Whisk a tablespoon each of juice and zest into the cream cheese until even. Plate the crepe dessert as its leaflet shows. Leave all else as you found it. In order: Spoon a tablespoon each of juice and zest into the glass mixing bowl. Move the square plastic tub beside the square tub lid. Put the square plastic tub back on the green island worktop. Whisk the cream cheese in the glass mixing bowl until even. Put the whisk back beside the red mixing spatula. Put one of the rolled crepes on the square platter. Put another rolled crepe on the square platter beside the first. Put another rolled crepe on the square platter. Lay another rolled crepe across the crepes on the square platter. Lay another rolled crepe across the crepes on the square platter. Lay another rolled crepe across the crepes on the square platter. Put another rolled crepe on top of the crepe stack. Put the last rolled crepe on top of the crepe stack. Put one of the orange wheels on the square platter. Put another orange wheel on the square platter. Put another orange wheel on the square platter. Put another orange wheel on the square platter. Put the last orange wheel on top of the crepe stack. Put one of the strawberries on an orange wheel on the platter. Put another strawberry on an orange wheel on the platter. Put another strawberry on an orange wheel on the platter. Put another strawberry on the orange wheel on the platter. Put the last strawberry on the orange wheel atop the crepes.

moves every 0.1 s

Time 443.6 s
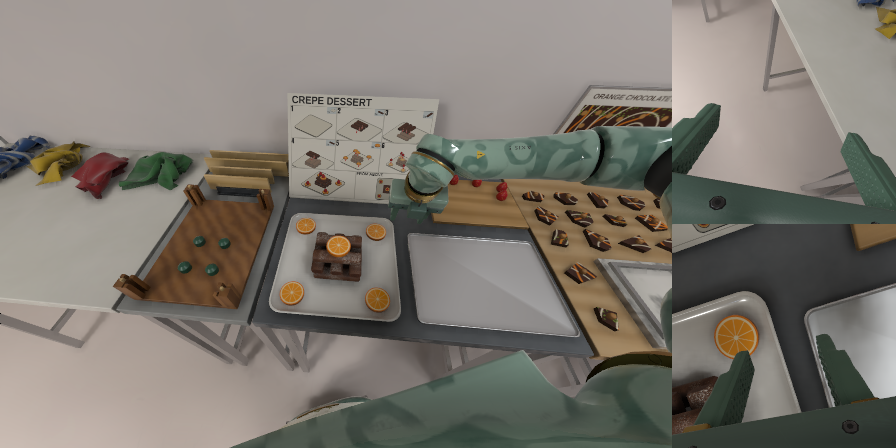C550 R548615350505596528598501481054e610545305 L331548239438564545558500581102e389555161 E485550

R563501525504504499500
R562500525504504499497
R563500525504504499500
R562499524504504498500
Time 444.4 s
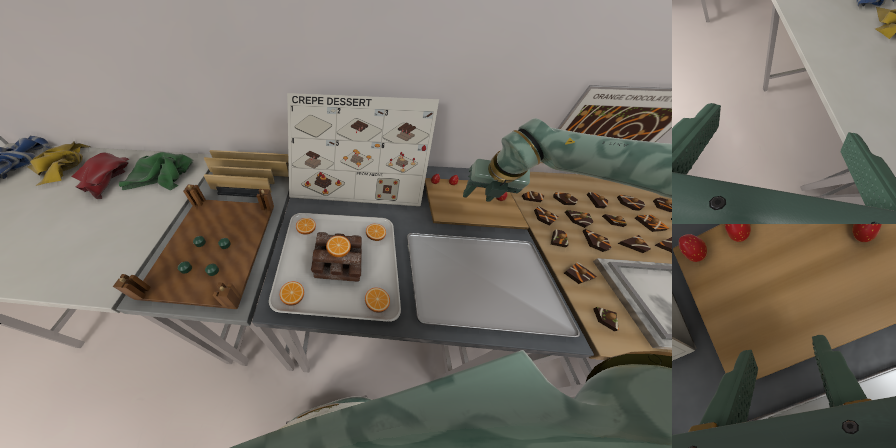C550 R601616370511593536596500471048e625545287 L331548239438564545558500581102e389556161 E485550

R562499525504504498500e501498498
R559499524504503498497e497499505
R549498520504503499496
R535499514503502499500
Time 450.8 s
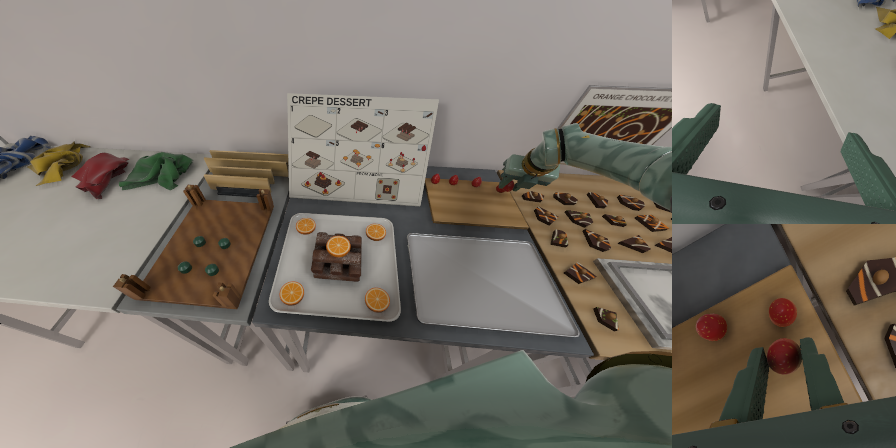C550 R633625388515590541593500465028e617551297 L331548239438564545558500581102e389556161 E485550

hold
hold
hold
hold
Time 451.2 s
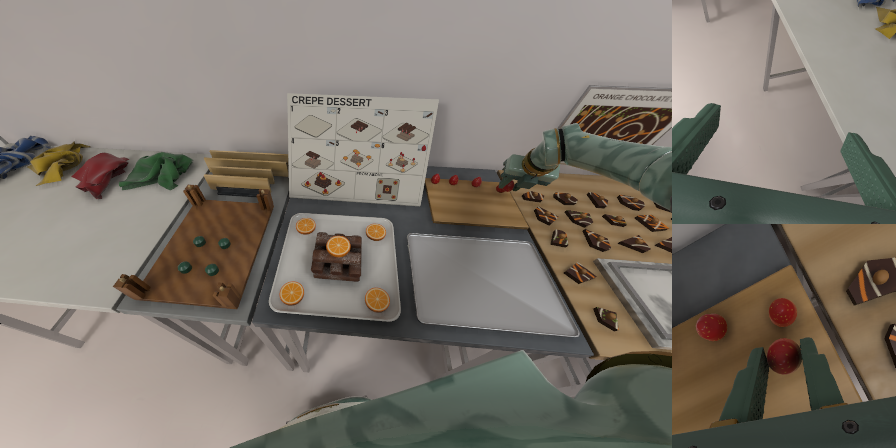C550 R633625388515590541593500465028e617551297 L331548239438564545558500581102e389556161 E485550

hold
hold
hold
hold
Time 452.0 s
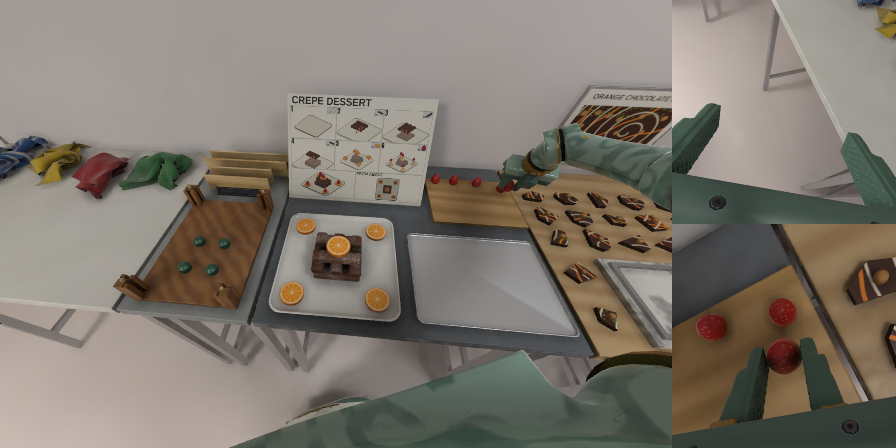C550 R633625388515590541594500465028e617551297 L331548239438564545558500581102e389556161 E485550

hold
hold
hold
R489500492500502500500
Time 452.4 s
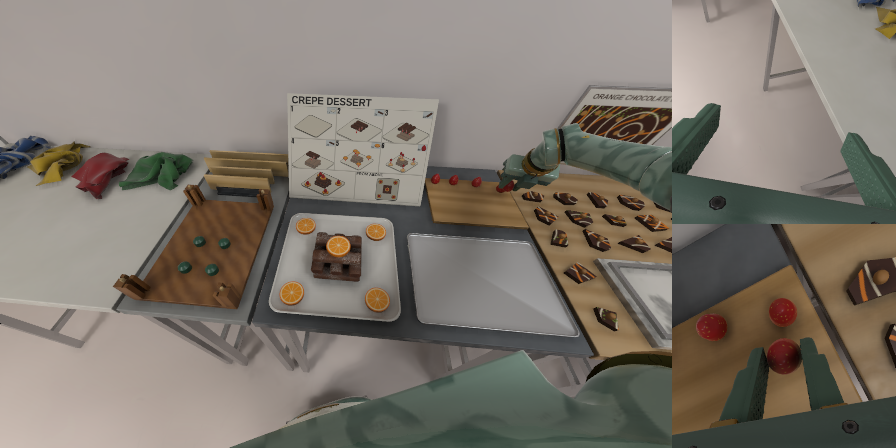C550 R633625388515590541594500465028e617551297 L331548239438564545558500581102e389556161 E485550

R477500482500503500500
R464500471500505500500
R455500463500507500500
R449500460500507500500
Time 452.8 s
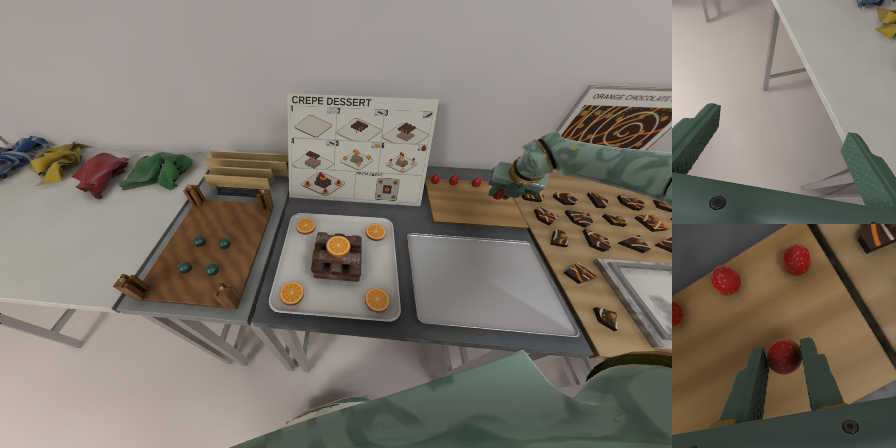C550 R619625378518590540591500458028e623548290 L331548239438564545558500581102e388556161 E485550

R447501458499507500500
R448501458499508500500e503497496
R447501458499508500500e500496501
R448501459499507500500
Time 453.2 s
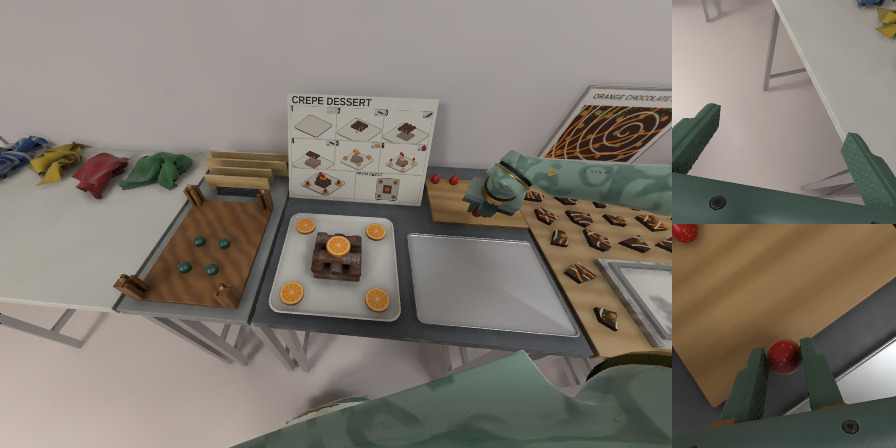C550 R597625361523590538586500449028e625546287 L331548239438564545558500581102e389556161 E485550

R447501458499507500500
R447501458499508500500
R448501459499508500500
R448501459499507500500e475504529
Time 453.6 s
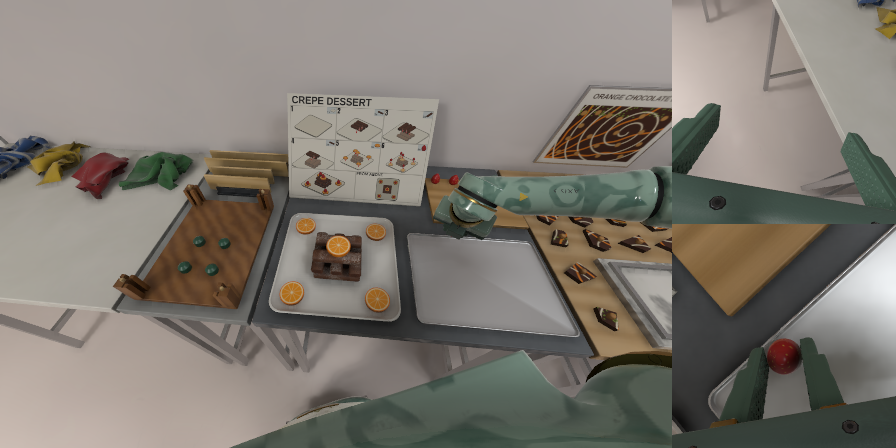C550 R575625345527590535580500440028e620548293 L331548239438564545558500581102e389555161 E485550

R446501458500507500500e466497537
R447500458500508500500e455494542
R448500459499508500500e447497541
R448501458499508500500e438499539
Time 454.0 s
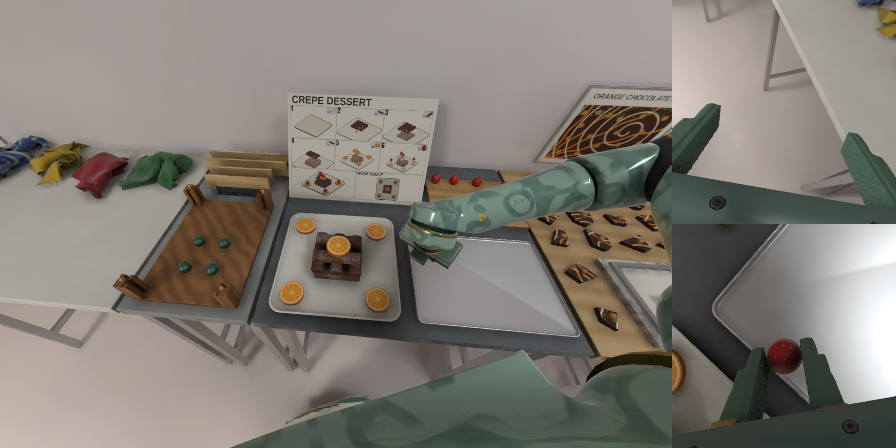C550 R556625330529590533574501433028e604547309 L331548239438564544558500581102e389555161 E485550

R448501458499508500500e431499535
R448500459499507500500e424500528
R450502462499507499500e426503520
R462510470500505500500e443512510
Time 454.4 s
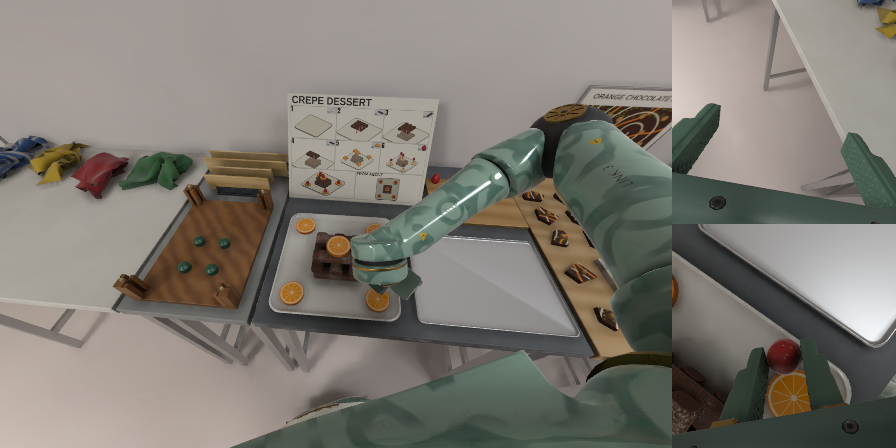C550 R532626311533590529566500425028e574547322 L331548239438564544558500581102e389555161 E485550

R475518480500503500500
R488520490
R496516497
R500509499
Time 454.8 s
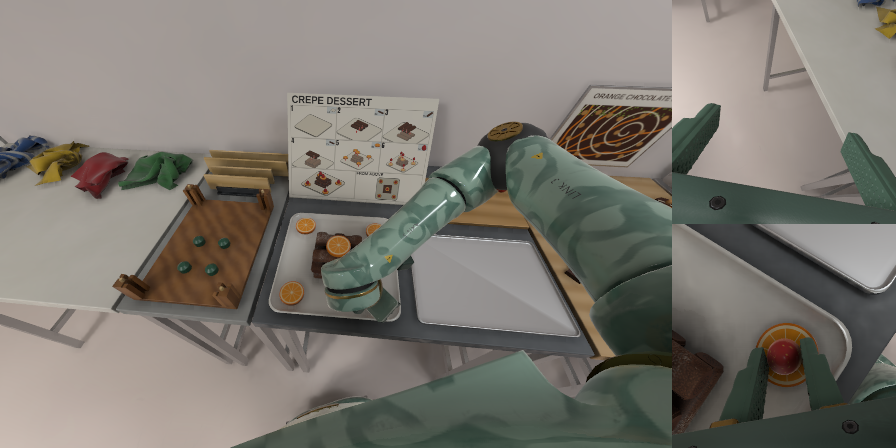C550 R525632306534590528563500423028e564554323 L331548239438564545558500581102e389555161 E485550

R500503499499500500510
R500500500
hold
hold
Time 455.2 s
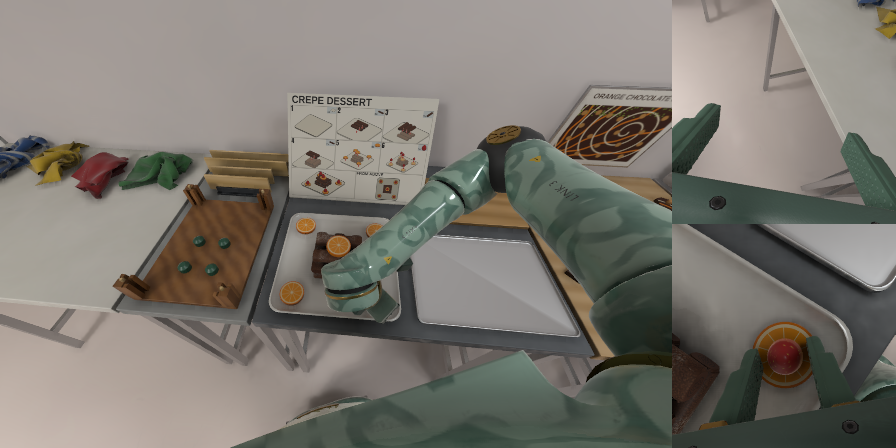C550 R525633306534590528563499423038e564554322 L331548239438564545558500581102e389555161 E485550

hold
hold
hold
hold
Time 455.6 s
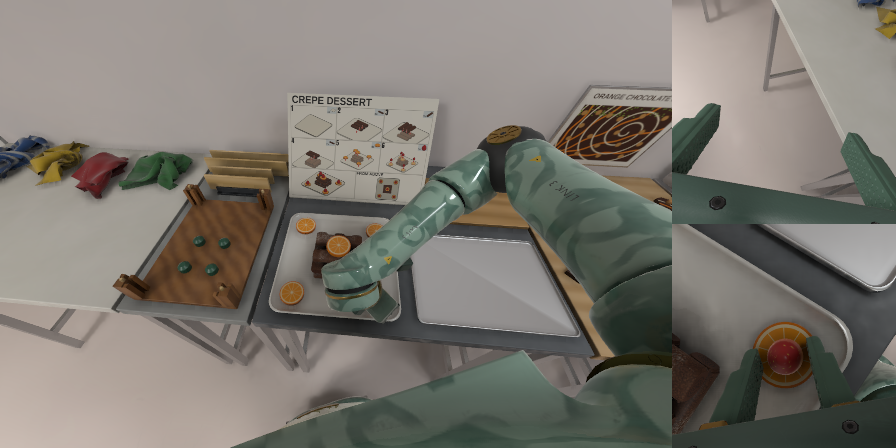C550 R525633306534590528563499423038e564554322 L331548239438564545558500581102e389555161 E485550

hold
hold
hold
hold
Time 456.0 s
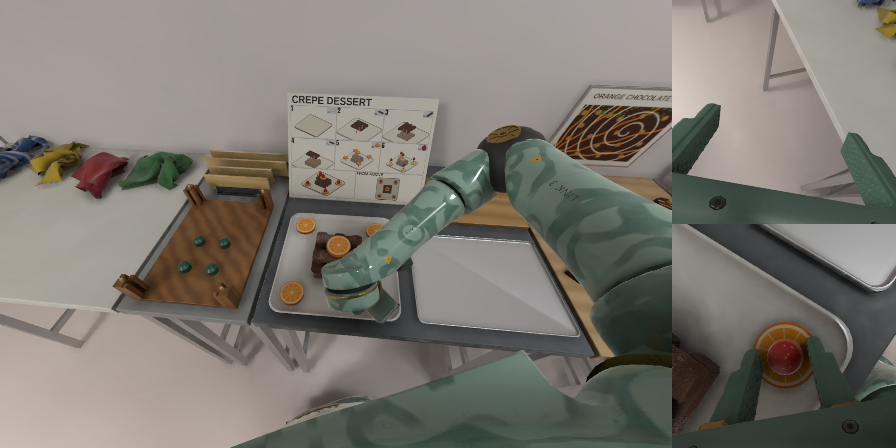C550 R525633306534590528563499423038e564554322 L331548239438564545558500581102e389555161 E485550

hold
hold
hold
hold
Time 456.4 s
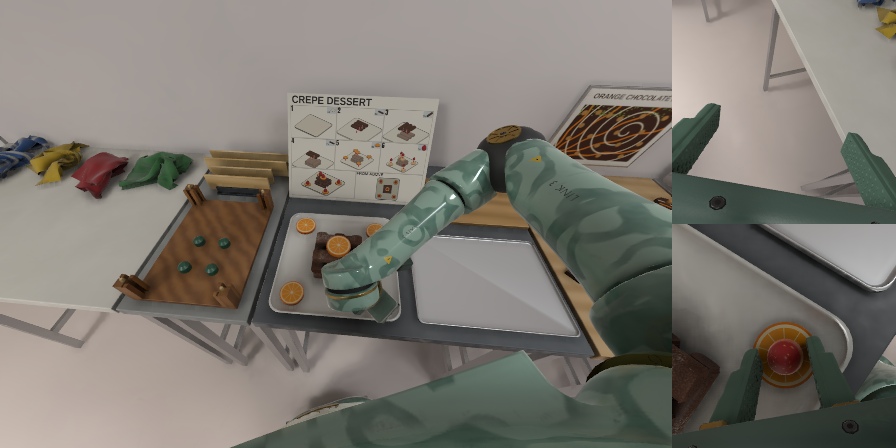C550 R525633306534590528563499423038e564554322 L331548239438564545558500581102e389555161 E485550

hold
hold
R500487500
R502474501
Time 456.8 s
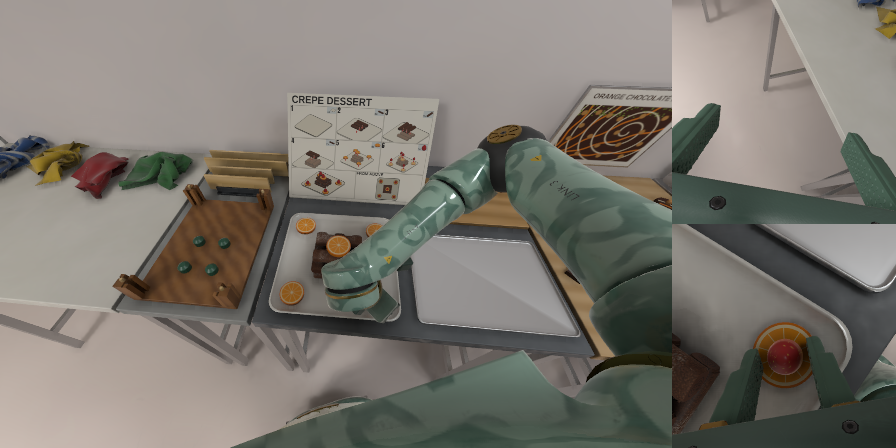C550 R525632306534590528563499423038e564553323 L331548239438564545558500581102e389555161 E485550

R512468509501498500500
R524471518501497500500
R538480528501495499500
R547488536501494499503
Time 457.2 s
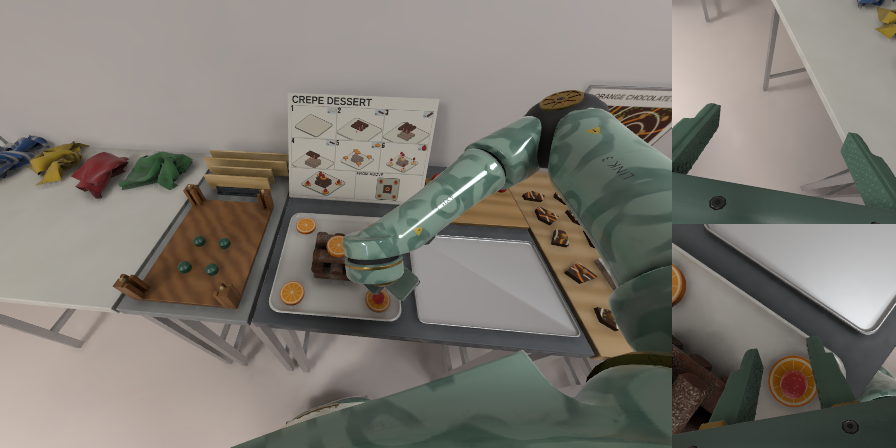C550 R534620313533589530567500426038e578542322 L331548239438564545558500581102e389555161 E485550

R551492539501493499500
R552492540502493499500
R551492540502493499500
R552492540502493498500e550489465
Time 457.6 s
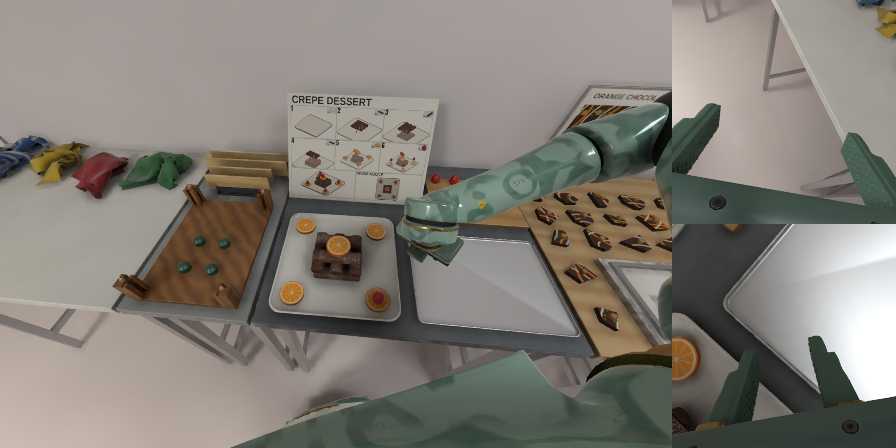C550 R556617329531588535574501433041e604535310 L331548239438564545558500581102e389555161 E485550

R551493540502492498500
R551494541502492499500
R552496541502493499500e536515461
R553497541502493498503e529513466
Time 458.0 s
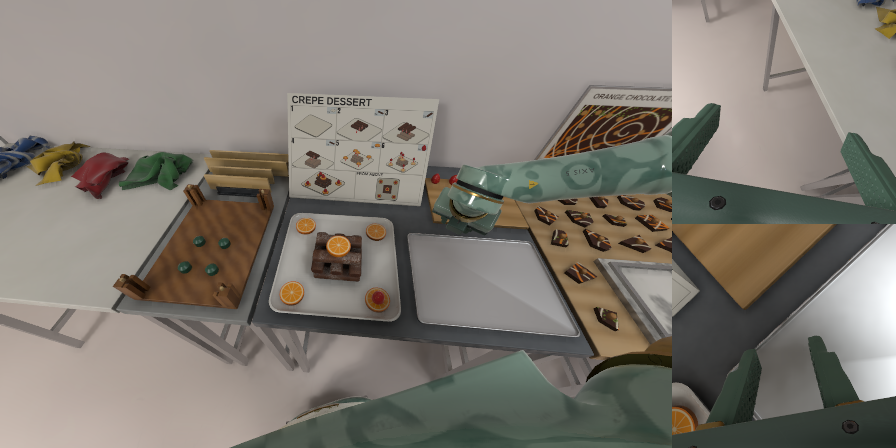C550 R577615346528587540581501441041e620536294 L331548239438564545558500581102e389556161 E485550

R554499541503493498500e521512471
R552499542503493499500
R553501541502493499500
R553501542502492499500
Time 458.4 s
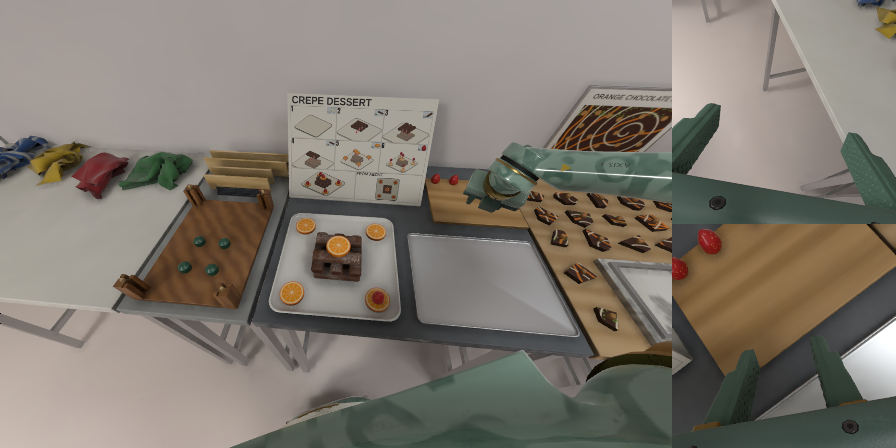C550 R599614362525586545586501450044e627540285 L331548239438564545558500581102e389556161 E485550

R553501542503492499500
R552501542503493499500
R551501541503493498500
R550501540503493498500
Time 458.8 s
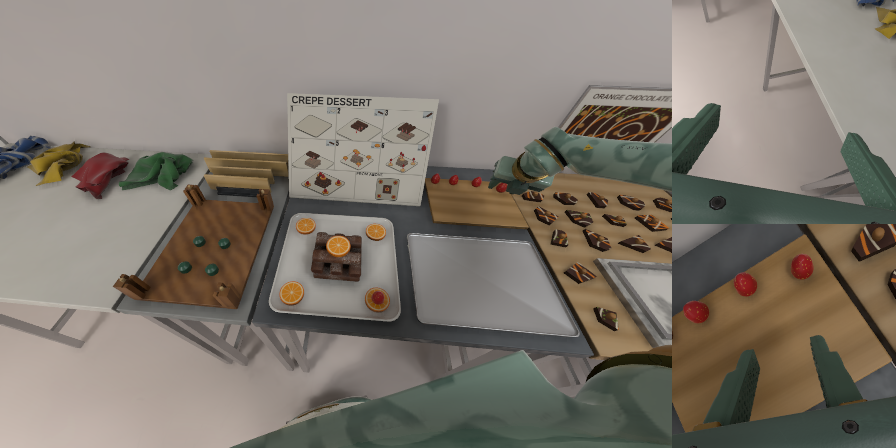C550 R621615379521584550591501459044e626541286 L331548239438564545558500581102e389556161 E485550

R541500532502494499500
R530499524502496499500
R516499514
R505500506
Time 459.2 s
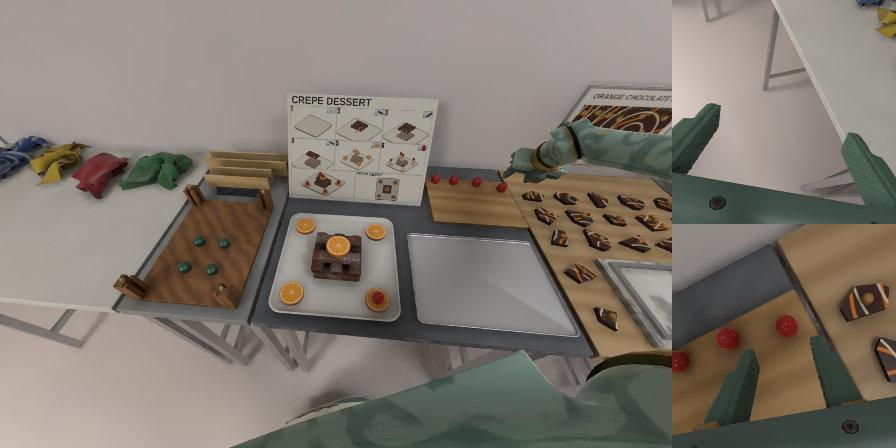C550 R633615388519583552594501465044e622543292 L331548239438564545558500581102e388556161 E485550

hold
hold
hold
hold
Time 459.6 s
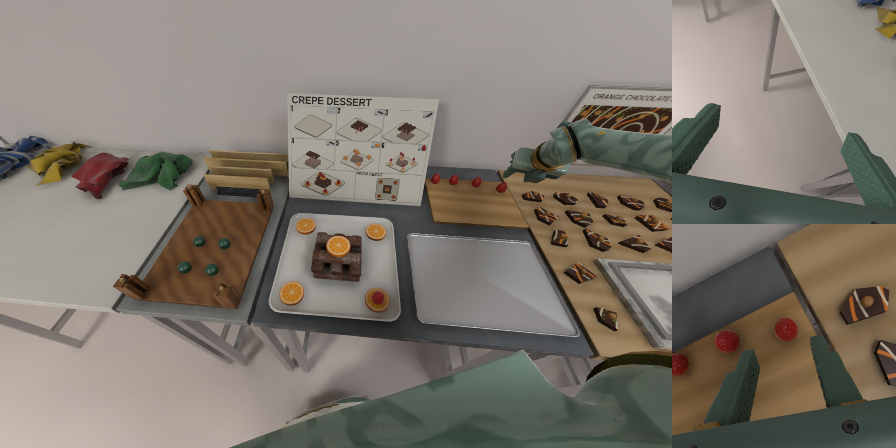C550 R634615389520583553594500465044e622543292 L331548239438564545558500581102e389556161 E485550

hold
hold
hold
hold
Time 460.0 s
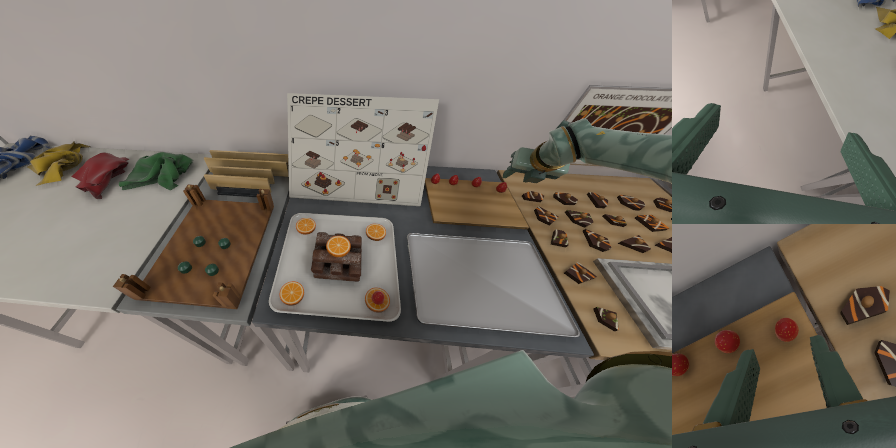C550 R634615389520583553594500465044e622543292 L331548239438564545558500581102e389556161 E485550

hold
hold
hold
hold
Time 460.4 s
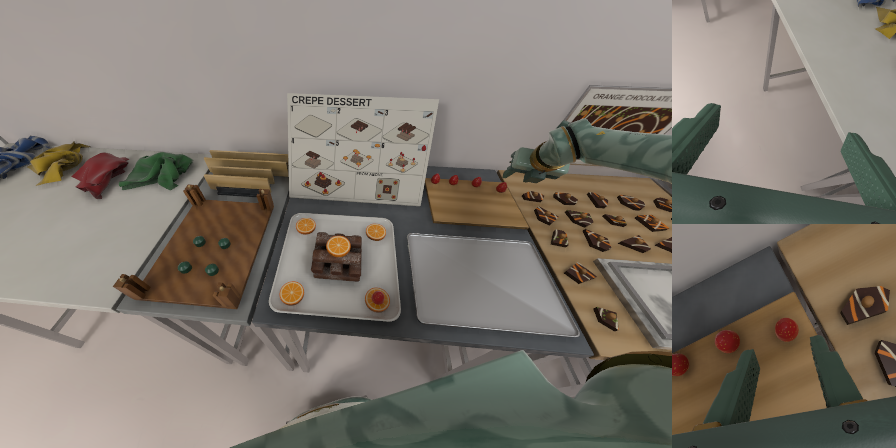C550 R634615389520583553594500465044e622543292 L331548239438564545558500581102e389556161 E485550

hold
hold
hold
hold
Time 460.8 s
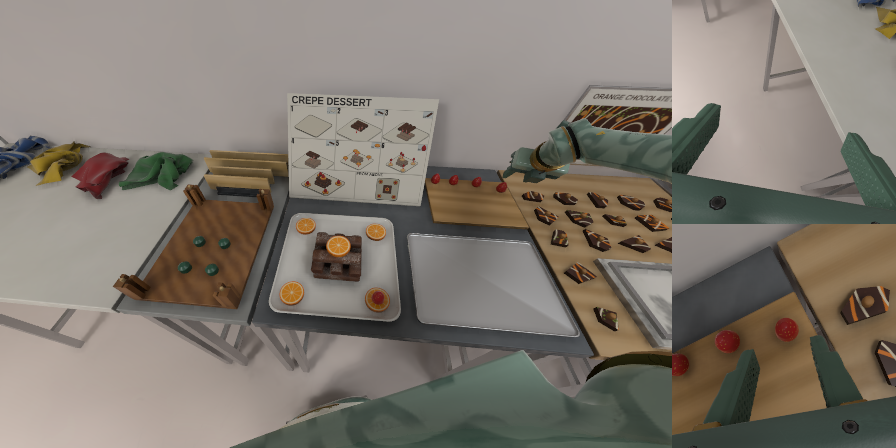C550 R634615389520583553594500465044e622543292 L331548239438564545558500581102e389556161 E485550

hold
R500501501
R502507507
R505515514
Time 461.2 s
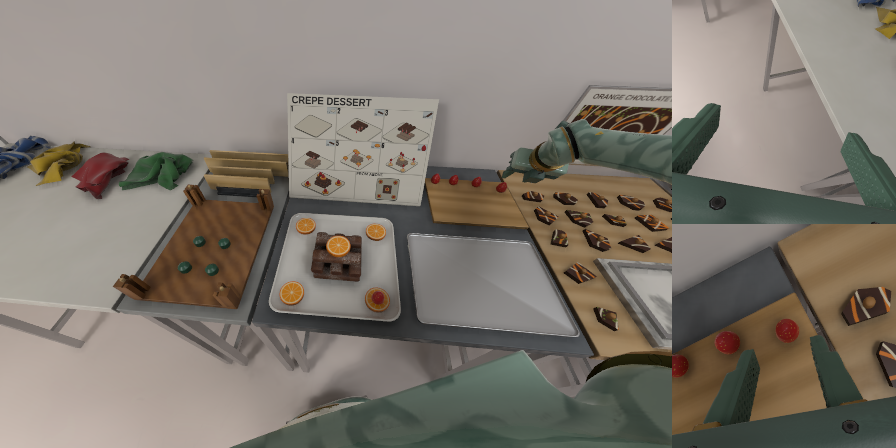C550 R634616390519583553594500465044e620544294 L331548239438564545558500581102e389556161 E485550

R508523520499500500500
R508527522
R505528514
R502525506501500499500
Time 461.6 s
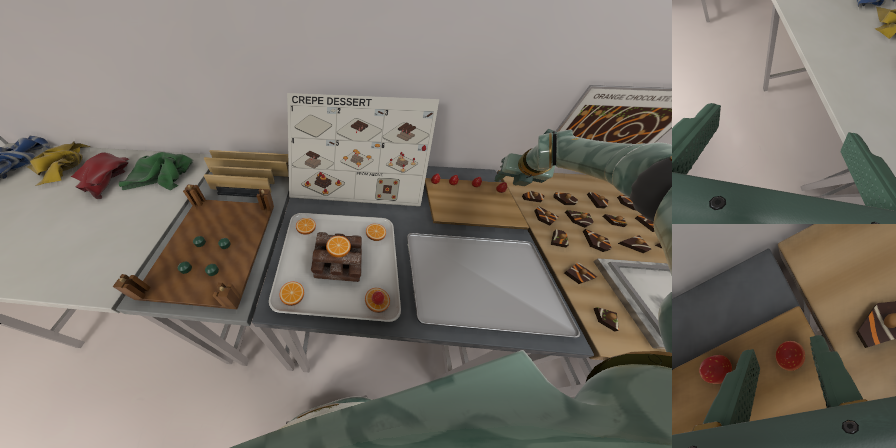C550 R637628397519583552594501465044e609554304 L331548239438564545558500581102e389555160 E485550

R501519501
R500514500
R501508500
hold
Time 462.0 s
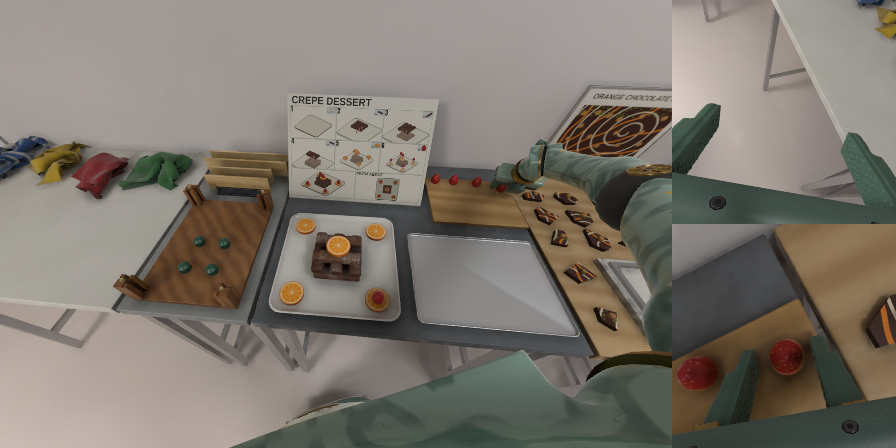C550 R637634398520583552594500465044e605559306 L331548239438564545558500581102e389555161 E485550

hold
R500500499500500500497
R500500500500500500496
hold
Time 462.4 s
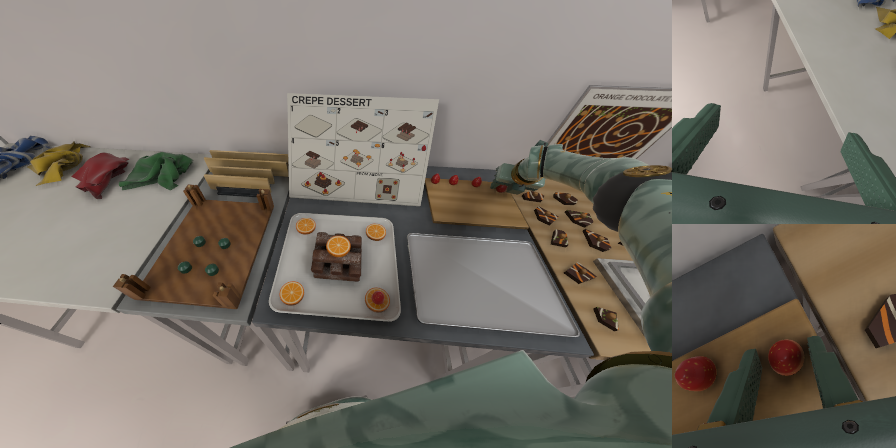C550 R637634398520583552594500465040e605560306 L331548239438564545558500581102e389556161 E485550

R500499500500500500497
hold
R500499500500500500497
R500500500
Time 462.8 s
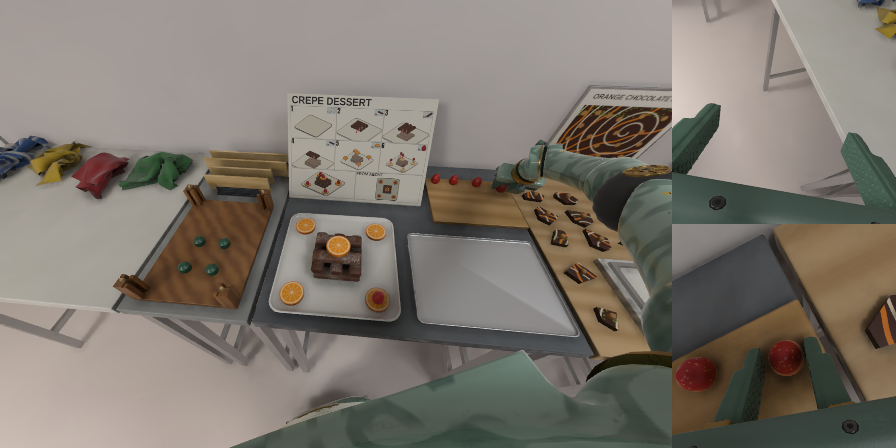C550 R637634398520583552594500465034e605560306 L331548239438564545558500581102e389556161 E485550

R500500500500500500497
hold
R500500499500500500497
hold
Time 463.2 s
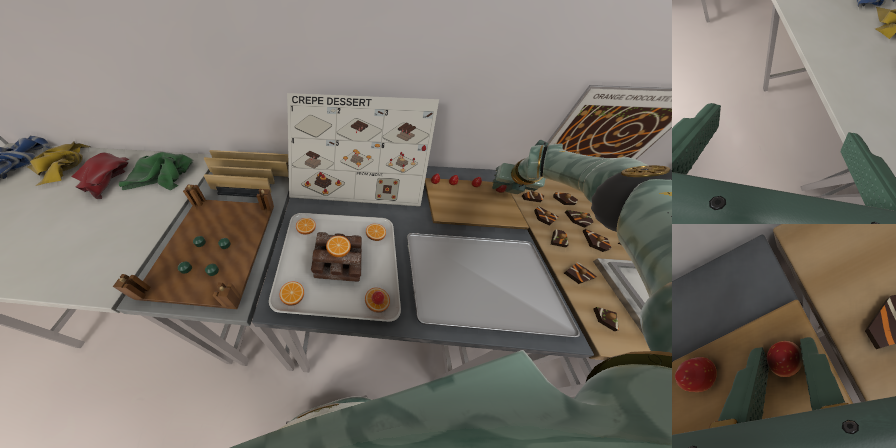C550 R637634398520583552594500465029e605560306 L331548239438564545558500581102e389556161 E485550

hold
R500498500
R500490500
R500481500
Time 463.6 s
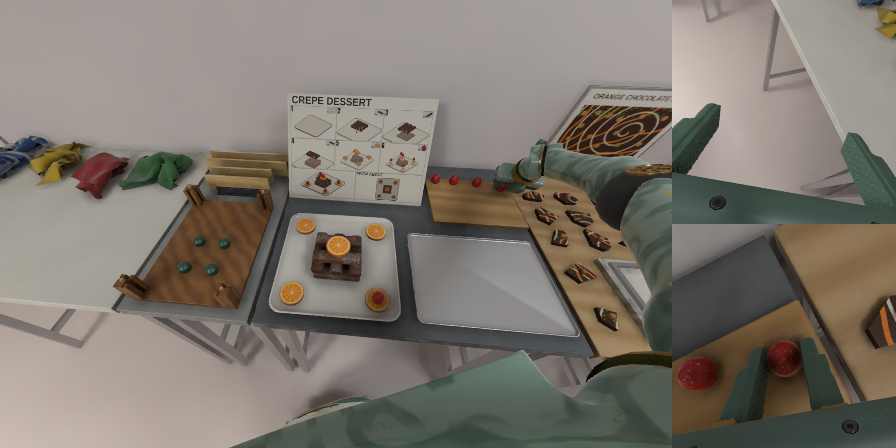C550 R637634398520583552594500465029e606558306 L331548239438564545558500581102e389556161 E485550

R500476499
R500477499
R500485499
hold
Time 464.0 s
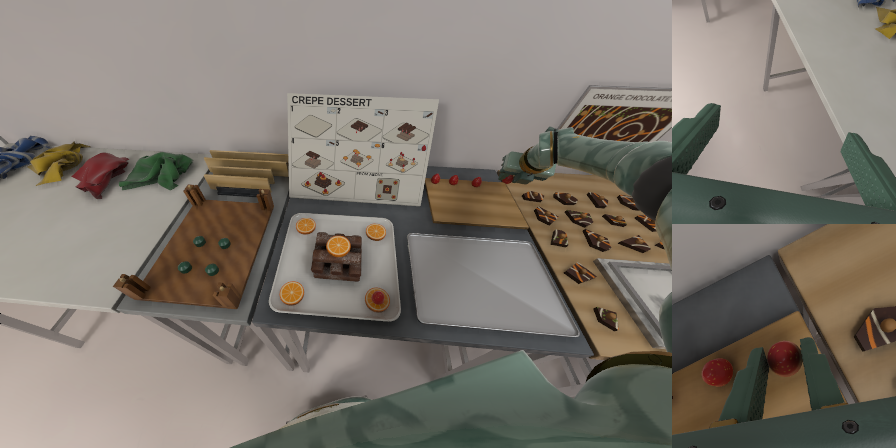C550 R637624398520583552594500465029e610552303 L331548239438564545558500581102e389556161 E485550

hold
hold
hold
hold
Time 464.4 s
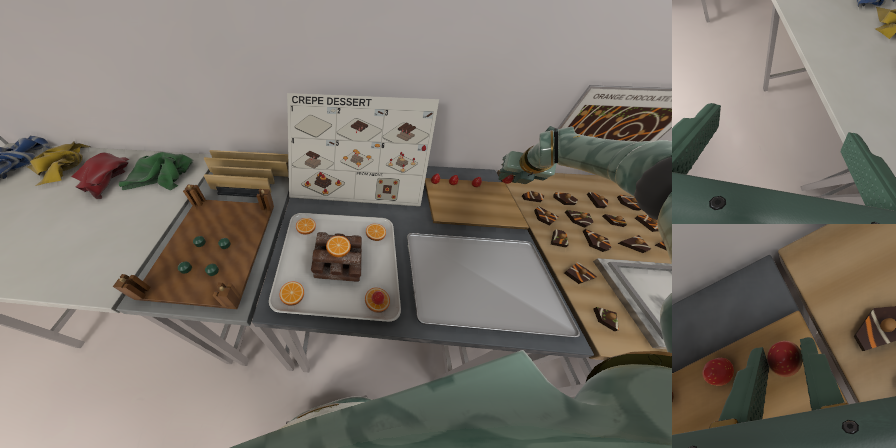C550 R637624398520583552594500465029e611552303 L331548239438564545558500581102e389555161 E485550

hold
hold
hold
hold
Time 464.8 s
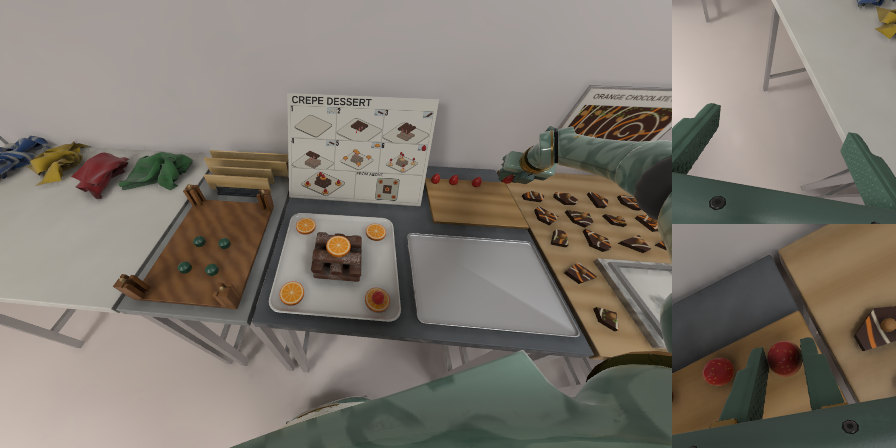C550 R637624398520583552594500465029e611552303 L331548239438564545558500581102e389556161 E485550

hold
hold
hold
hold
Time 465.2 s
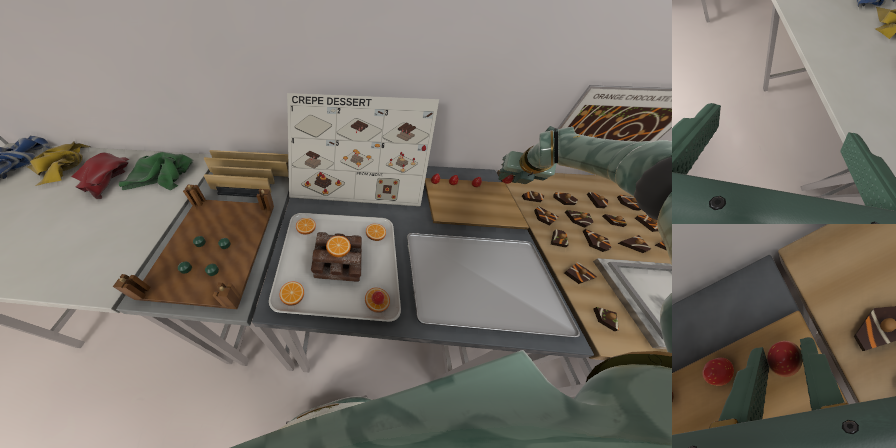C550 R637624398520583552594500465029e611552303 L331548239438564545558500581102e389556161 E485550

hold
hold
hold
hold
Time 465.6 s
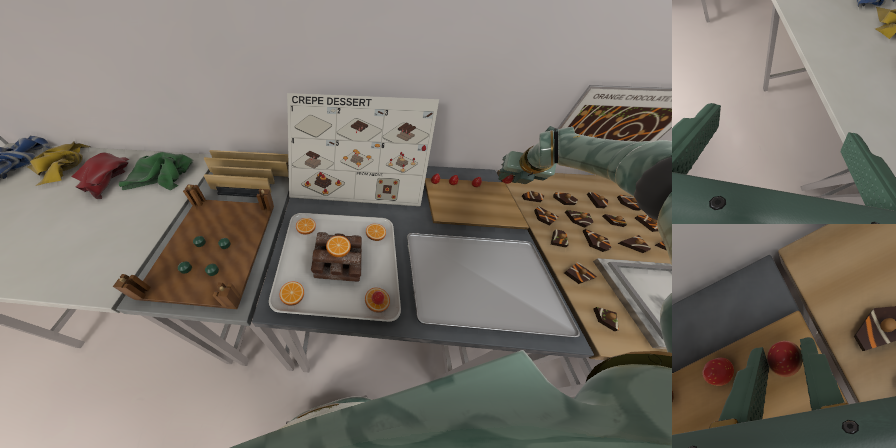C550 R637624398520583552594500465029e611552303 L331548239438564545558500581102e389556161 E485550

hold
hold
hold
hold
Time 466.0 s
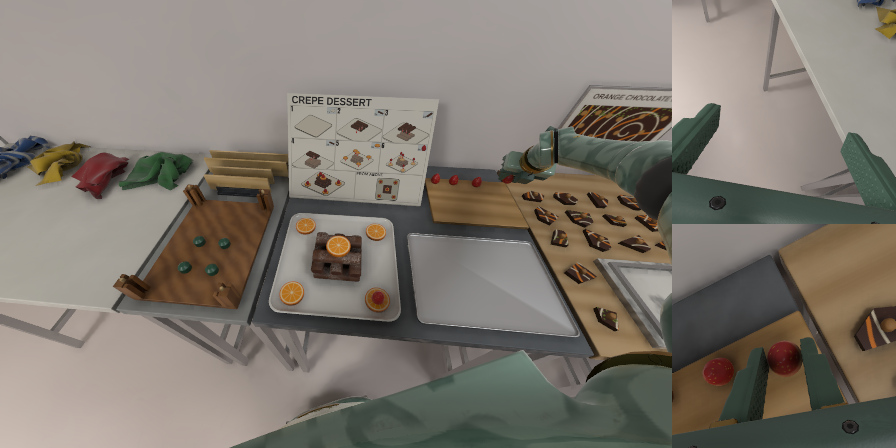C550 R637624398520583552594500465029e611552303 L331548239438564545558500581102e389556161 E485550

hold
hold
hold
R488491498e506486498
